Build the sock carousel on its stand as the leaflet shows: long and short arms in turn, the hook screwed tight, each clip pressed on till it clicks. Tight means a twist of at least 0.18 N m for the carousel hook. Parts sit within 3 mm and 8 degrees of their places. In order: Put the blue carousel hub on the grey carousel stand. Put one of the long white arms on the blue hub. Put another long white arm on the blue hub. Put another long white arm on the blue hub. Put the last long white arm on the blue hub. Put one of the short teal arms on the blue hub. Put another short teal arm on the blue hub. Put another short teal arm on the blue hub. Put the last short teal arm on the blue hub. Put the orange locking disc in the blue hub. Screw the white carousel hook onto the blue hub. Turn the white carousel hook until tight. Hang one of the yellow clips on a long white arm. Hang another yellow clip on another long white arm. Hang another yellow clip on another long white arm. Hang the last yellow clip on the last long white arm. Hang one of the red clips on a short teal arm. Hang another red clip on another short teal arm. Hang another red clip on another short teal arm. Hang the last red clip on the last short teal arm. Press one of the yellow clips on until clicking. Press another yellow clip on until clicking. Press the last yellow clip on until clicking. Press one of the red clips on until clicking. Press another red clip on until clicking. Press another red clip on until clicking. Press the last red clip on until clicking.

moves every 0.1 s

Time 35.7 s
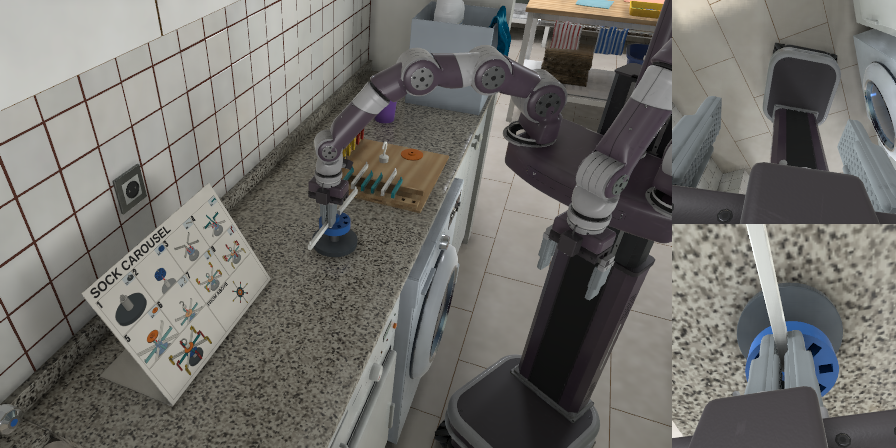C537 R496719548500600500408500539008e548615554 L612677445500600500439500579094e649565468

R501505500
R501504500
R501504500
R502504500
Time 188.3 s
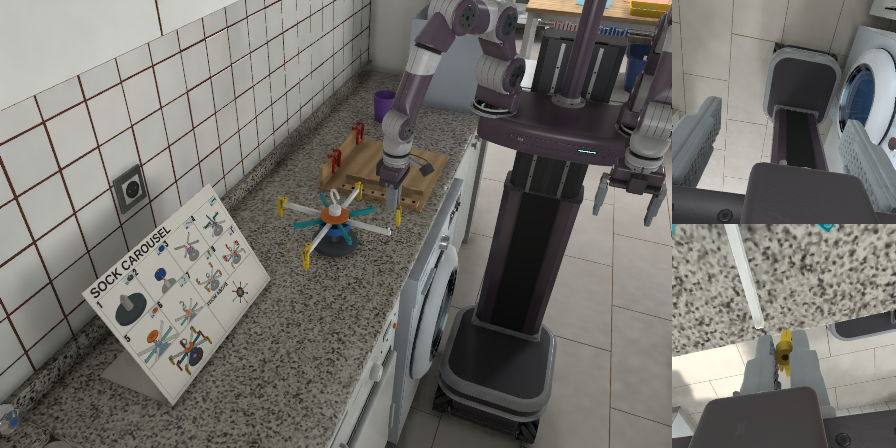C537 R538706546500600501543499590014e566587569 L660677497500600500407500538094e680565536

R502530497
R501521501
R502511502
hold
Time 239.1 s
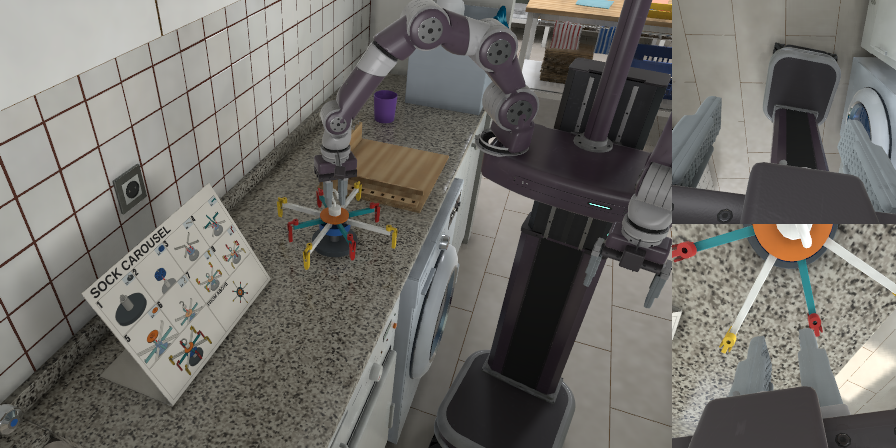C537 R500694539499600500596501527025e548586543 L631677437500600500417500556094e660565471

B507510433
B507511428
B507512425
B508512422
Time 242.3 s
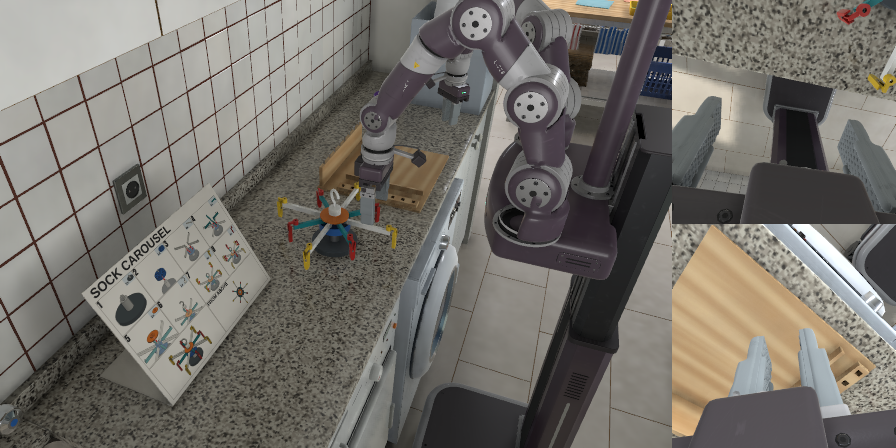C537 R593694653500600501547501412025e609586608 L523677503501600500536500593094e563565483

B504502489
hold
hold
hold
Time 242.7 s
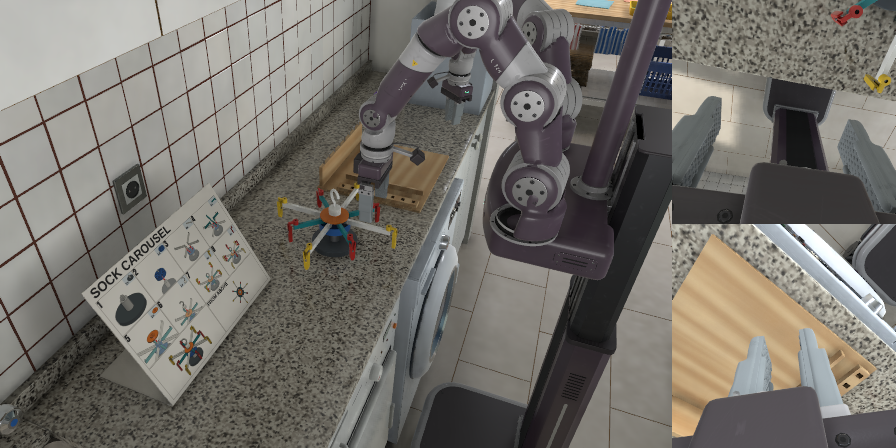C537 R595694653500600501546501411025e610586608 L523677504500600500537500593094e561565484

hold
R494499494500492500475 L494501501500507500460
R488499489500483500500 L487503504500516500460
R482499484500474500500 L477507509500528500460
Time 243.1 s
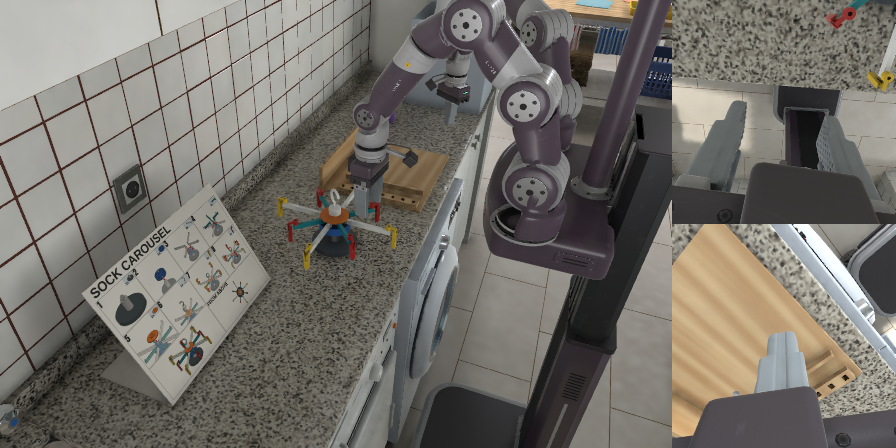C537 R591694650500600501561500421000e608585607 L518678506501600499552500585052e559567485

R477499481500467500500 L468510513500539500460
R472499477500460500500 L462514515501546501460
R469499473500455500500 L460517517501550501481
R468499472500452501500 L460522517500551501500
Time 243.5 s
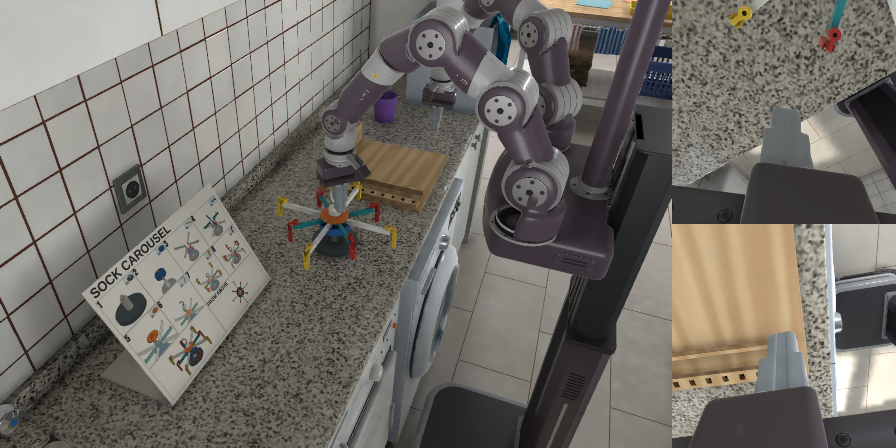C537 R577694641500600501596500473000e602584602 L501685513501600499595499530000e546576491

R468500473499452501500 L460527517501550501500
R468501473499453500500 L462535516501547501500
R468501473499452500500 L467541515501541501500
R468501472499452500500 L477541510501529502500
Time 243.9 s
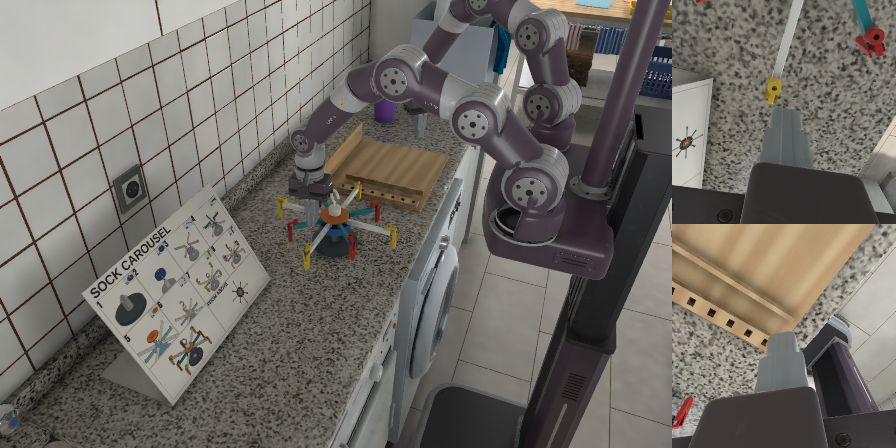C537 R563695629500600500589500545000e594584596 L486701521502600499594498465000e533595497

R468501473500453501500 L488536505501516502500
R468501473500453501500 L495525501501507502500
R468502473499452500500 L499515500501503501500
R468503473499452500500 L501507500
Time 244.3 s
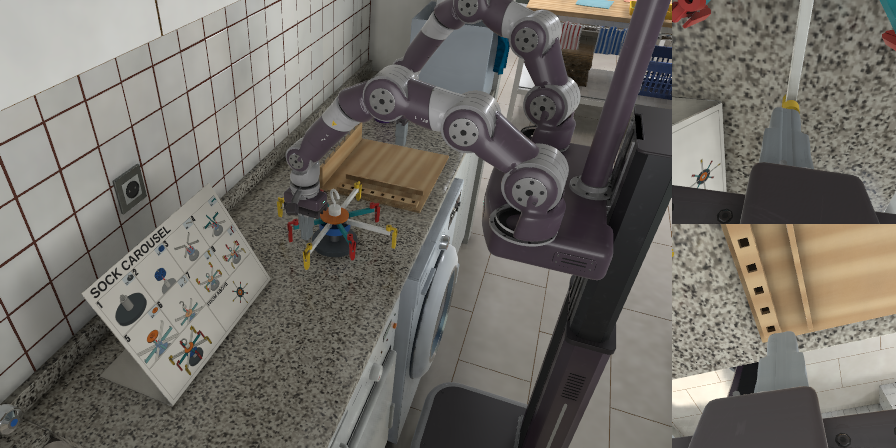C537 R548696618501600500536500593000e585586590 L483711521501600500589499455000e528606499

R468504473500452501500
R467505473500452501500
R467506474499453501500
R467507474499453501500
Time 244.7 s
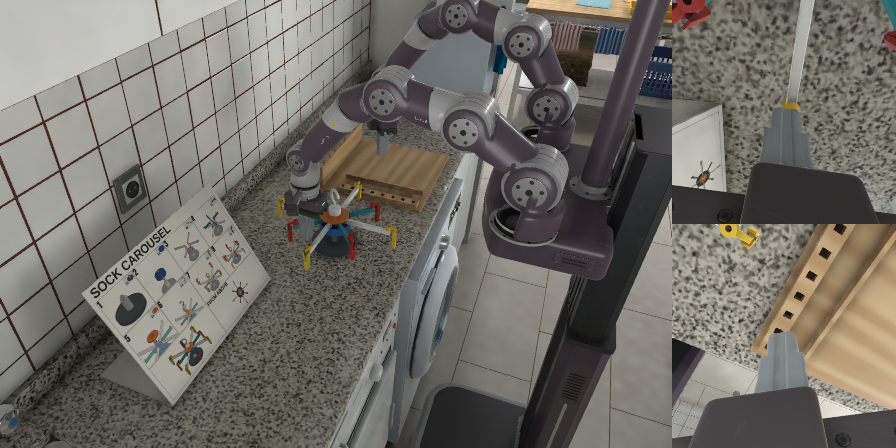C537 R533699606501600500464500593000e576590584 L483712522501600500589500455000e528606500

R468509473500453501500 L501499499
R469512475500454501500
R471514477500458501500
R476517481500466501500
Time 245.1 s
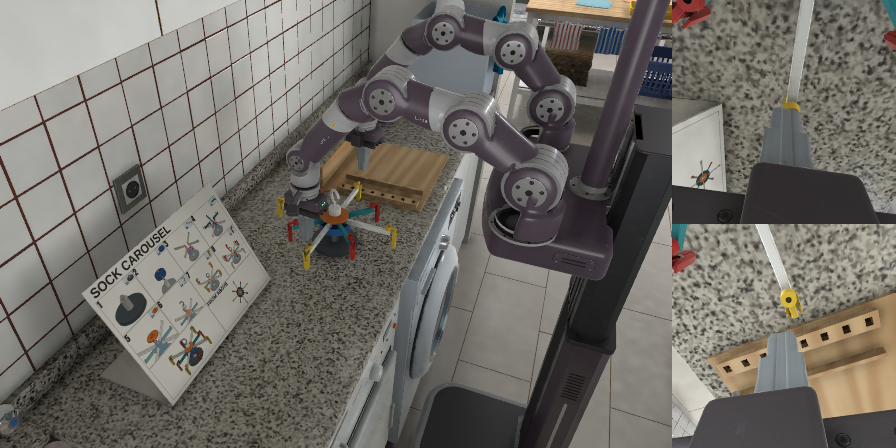C537 R519705596501600500414501551000e567598578 L483712521501600500589500455000e528606499

R483519485500474501500
R491516491500484501500
R497511497500494501500
R500506499
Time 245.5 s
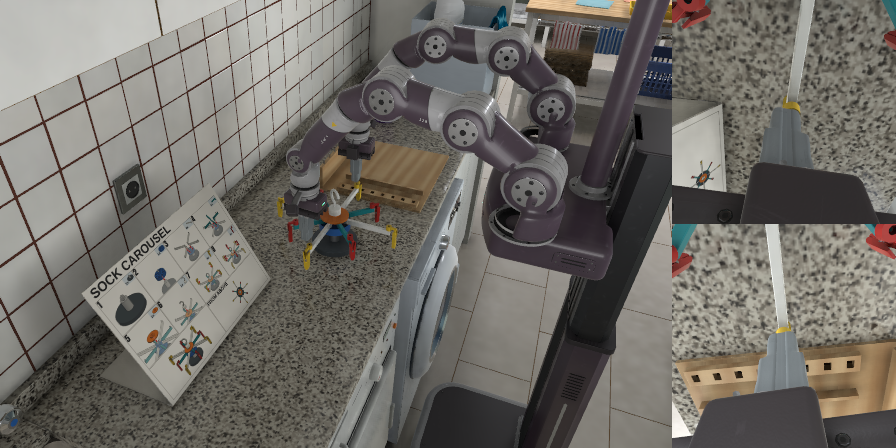C537 R516711593501600500406501533000e563605576 L483712521501600500589500455000e528606499

R501501500500500501500
hold
hold
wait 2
R501500500
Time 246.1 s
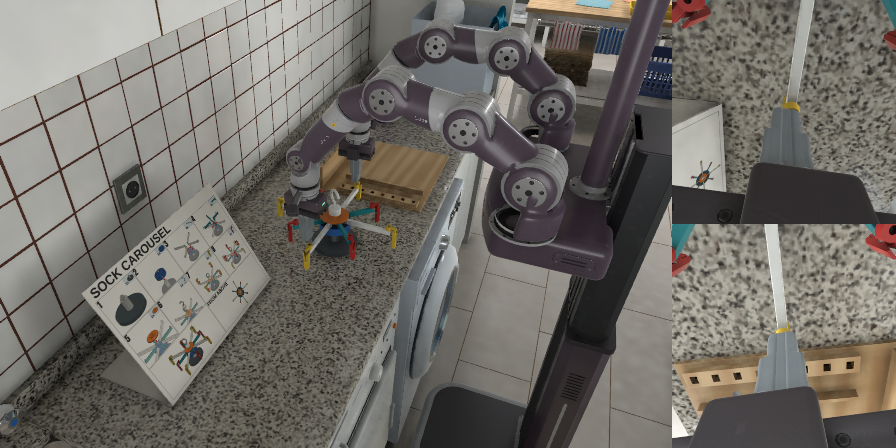C537 R515711593500600500406500533000e563605576 L483712521501600500589500455000e528606499

L502498500
R501499500
hold
hold
R502505501499500500500 L504507496500499501500
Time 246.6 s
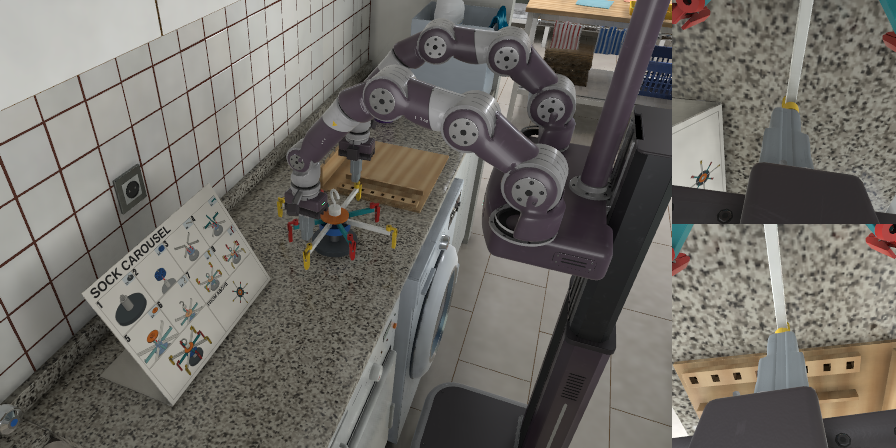C537 R515712593500600500406500533000e563606576 L483711522501600500589500455000e528606500

R504511502 L506514494499499501500
R503512502 L504514496
R502511501 L502511498
R502509500 L501508499
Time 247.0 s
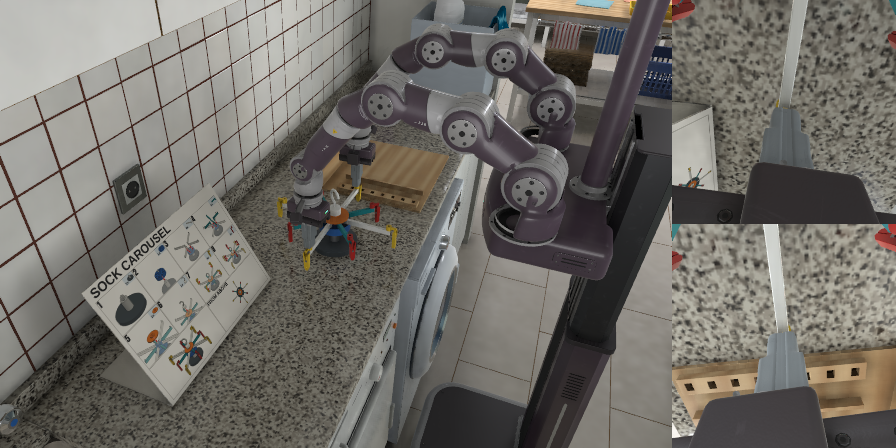C537 R516716594500600499406500533000e562609578 L484717520500600500590500456000e528608500

R502509499 L502509499
R502511499 L501511499
R501512499 L502512499
R500511500 L503511498
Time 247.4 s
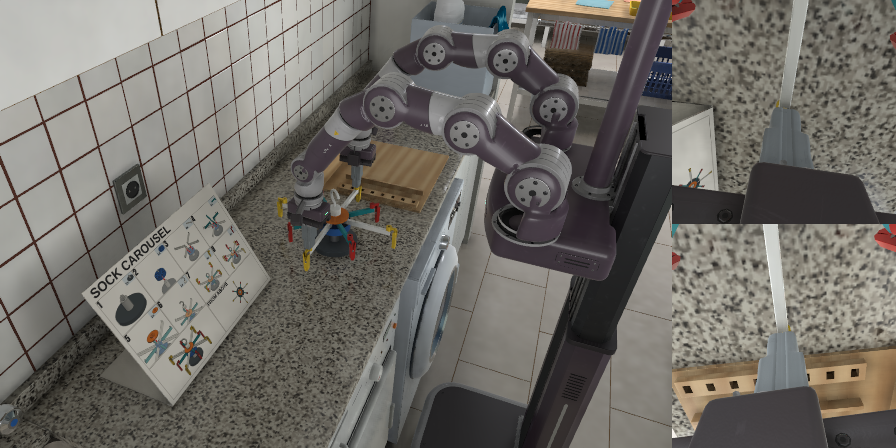C537 R516717594499600500406499533000e561610578 L484717520499600500590501456000e527610500

R499510500 L504510498
R500506500 L503506498
R501501500500501499500 L503501499
R501493500 L502493499
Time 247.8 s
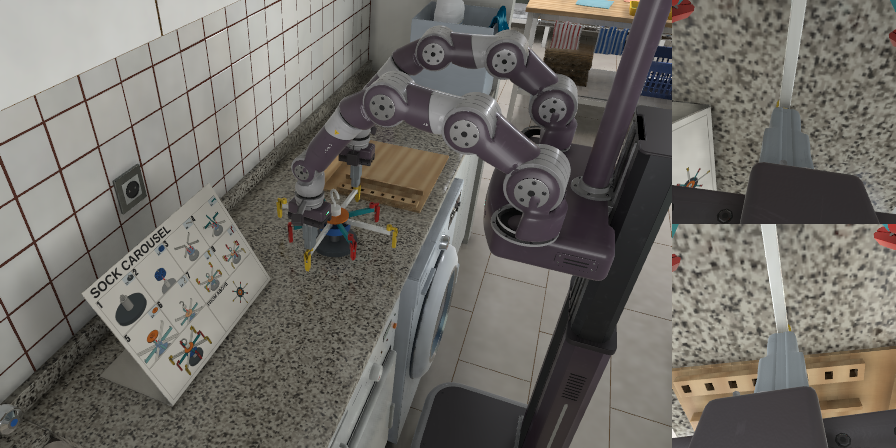C537 R515717594500600499406500533000e561610578 L485717520499600500590501456000e528609500

R501484499 L502485499
R499480498 L504481500
R495482496501499502500 L509483501500501500500
R480486491502497506500 L519487505500504500500
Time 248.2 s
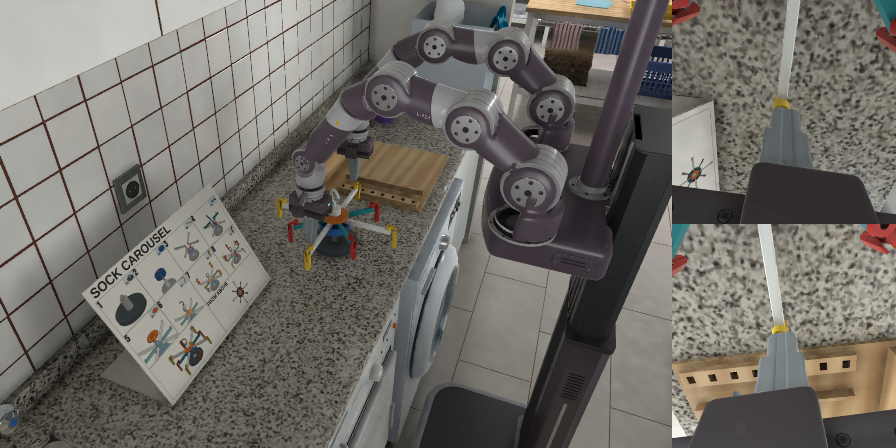C537 R514710594499600500406499533000e563605577 L486711520500600500589500455000e530603499

R462490486503495511500 L529489511500507500500
R452495482504494513500 L538494515500510500500
R448498480504494514500 L544498517500511499500
R447499479503494515500 L546500517500511499500
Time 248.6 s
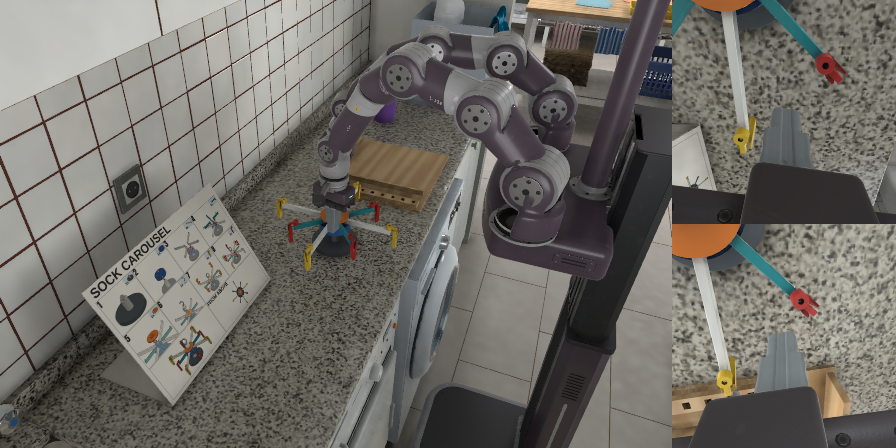C537 R494707587481598505405481524000e559609570 L502708526499600500582500443000e538595504

R447498479503494516500 L547499518500511500500
R449498479503494516500 L547499518500512500500
R452498481502494515500 L546500517500512499500
R460501484502495513500 L543500516500511499500
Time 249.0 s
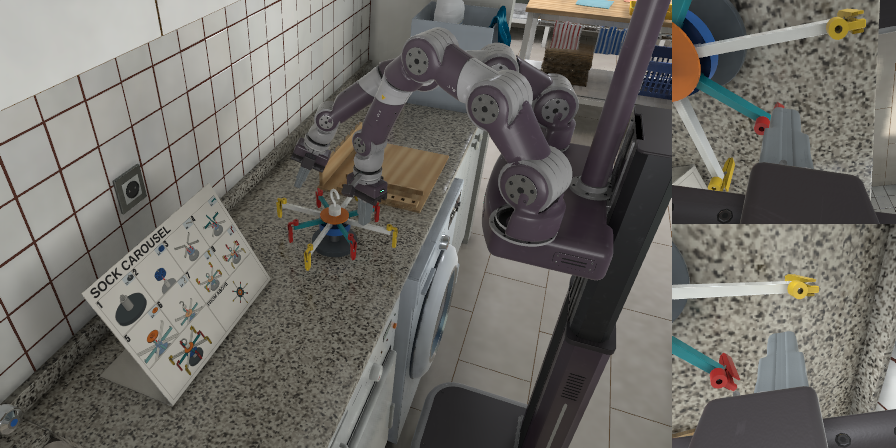C537 R471707578461592506409460515000e554620565 L522708534499600499571500430000e548590511

R470504487501497510500 L539501514500509499500
R484506492500498506500 L531503511500507499500
R494507497 L523506509501506499500
R499505499 L514507505
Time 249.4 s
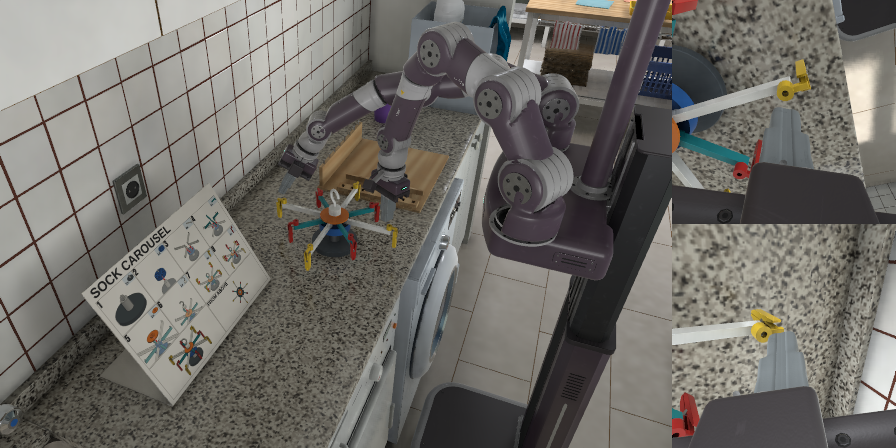C537 R463709574453588505413452511000e552628563 L535710539499600499562500422000e556590516

L505507501
R501499500500500501500 L502504500
hold
hold
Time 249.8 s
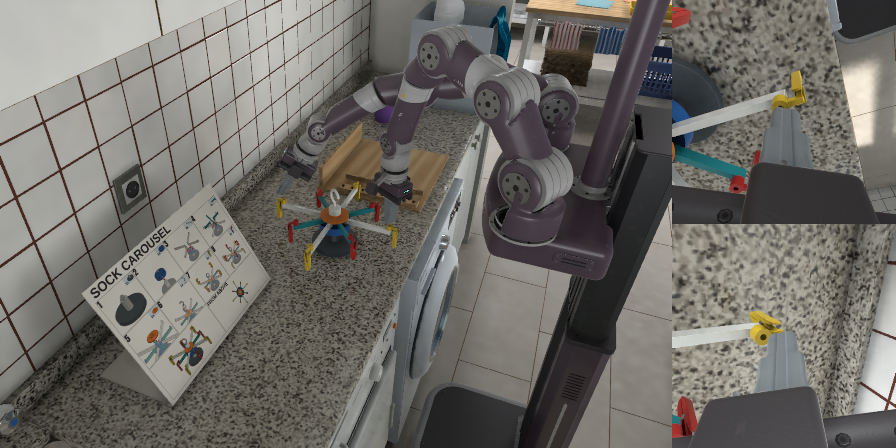C537 R462710575452587505413451511000e552628563 L537712540500600500562500422000e556591517

hold
R501506497501500501500 L500504501500501500500
R501513495501499501500 L499510502
R500514496 L499511501
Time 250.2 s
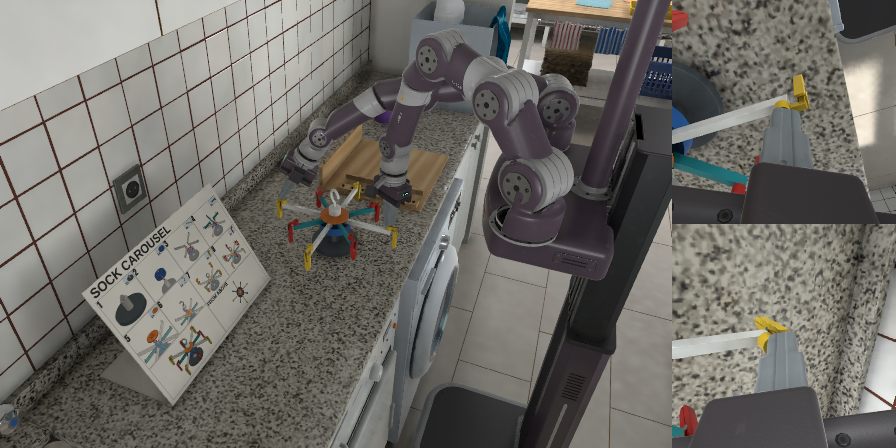C537 R462714574451587506414451510000e552631563 L536715540500600500561500421000e555593518

R500510499 L500509500
R502508499 L501508500
R503508499 L501508500
R503511500 L501508499
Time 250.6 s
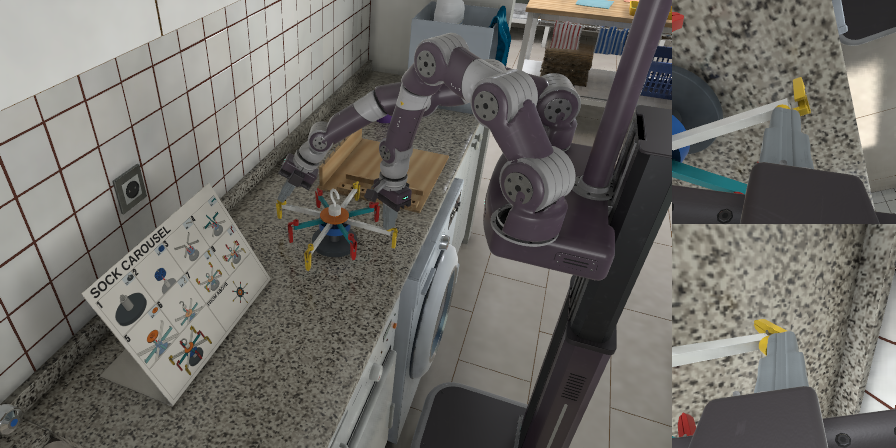C537 R462715573449586506414449510000e552634563 L536717541499600500561501421000e554596519

R503513500 L500508499
R502513499 L500508498
R502511498 L499507497
R502507498 L499503497
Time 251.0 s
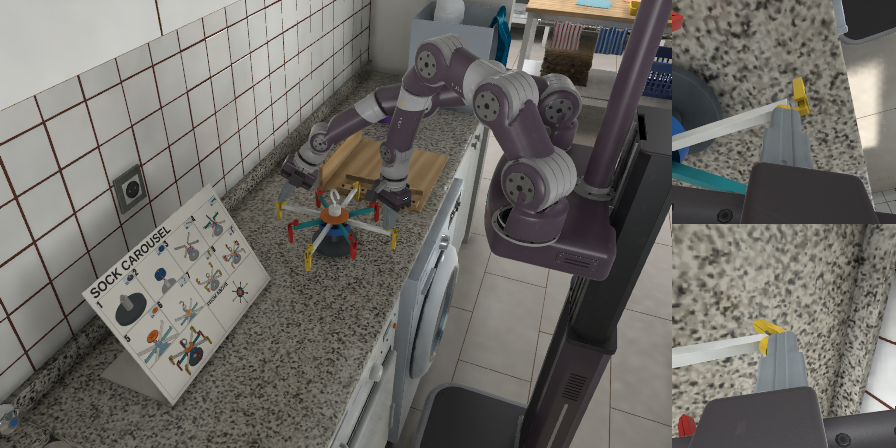C537 R462715573449586506415449510000e551635563 L536717540499600500561501421000e553596519

R502501498 L499497497
R502493498 L499489498
R502484498 L500482498
R504480499500500499500 L500480498
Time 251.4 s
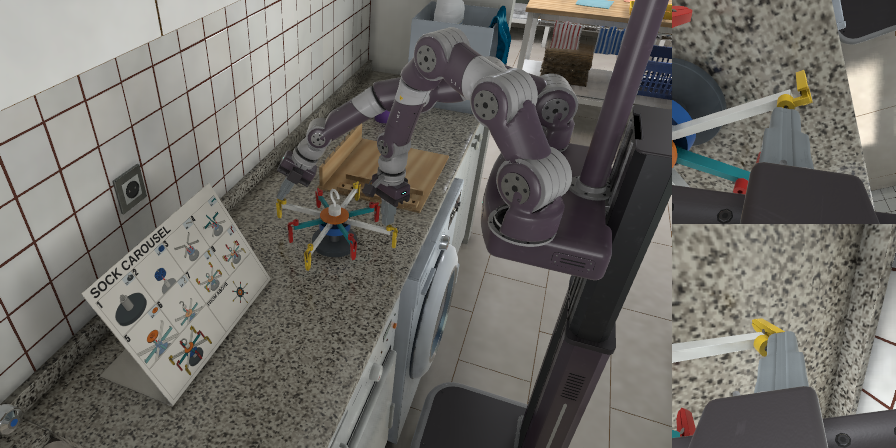C537 R461712573451587506414451510000e552630562 L535712540500600500561500421000e555593517

R510482501500501497500 L497483496500498500500
R523487508499502491500 L481488492499494500500
R535492515498503485500 L466491488499490500500
R541497518497504481500 L458495485500488500500
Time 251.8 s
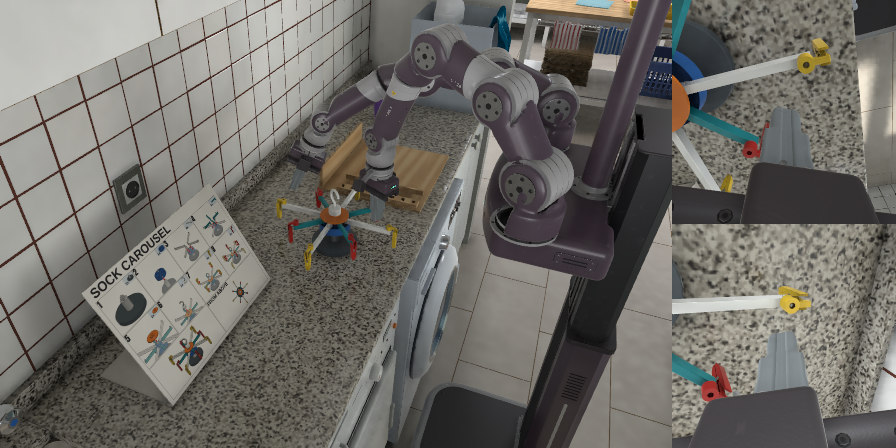C537 R473707577465594505407465514000e553621564 L525707536500600500570500428000e551590512

R543500518497505480500 L458499484500488500500
R537503515498504483500 L465502486500490501500
R529505511498503487500 L475505489500492501500
R518507506 L486507494
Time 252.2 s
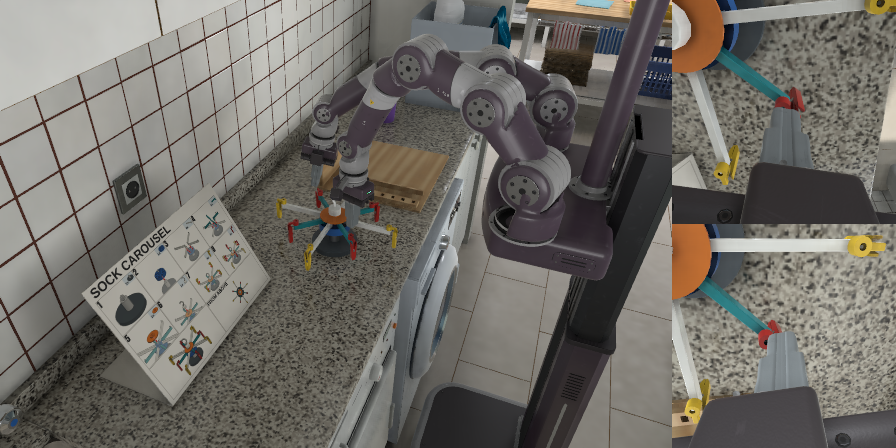C537 R487709583487599503403486520000e554618569 L511709531501600500579499438000e543593507

R509507503499501497500 L495508497
R504504501
hold
hold
hold
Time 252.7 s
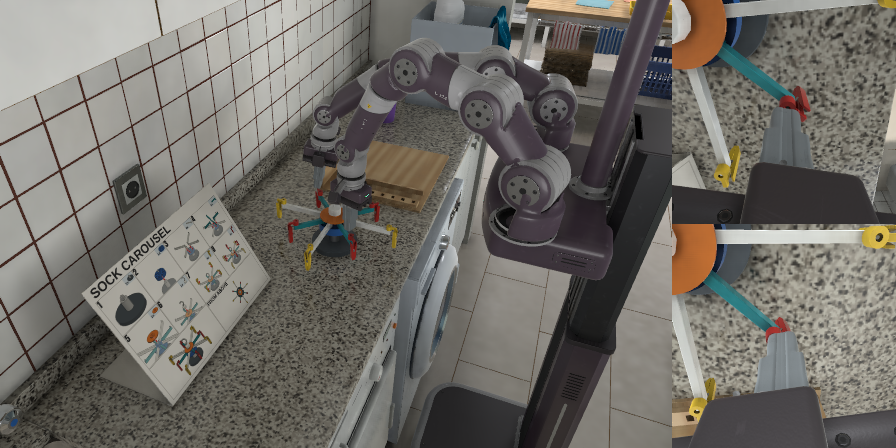C537 R488711584488599502403488521000e554620569 L510710530500600500579500438000e541595507

L501500500500499500500
R501501500 L501501500
R500507501 L502508499
R500512502 L503516498
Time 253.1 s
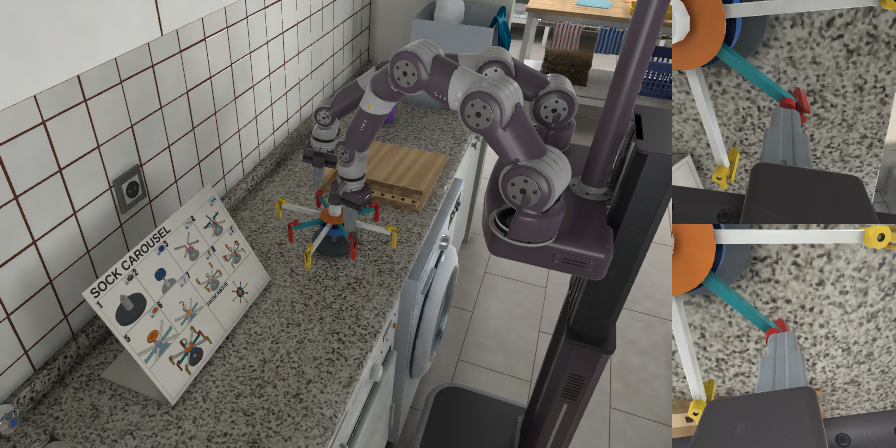C537 R488712584488599502403488521000e554621570 L510712530500600500579499439000e541596508

R500513501 L503516499
R501510500 L502511499
R502508499 L501508499500499501500
R502511499 L501510499
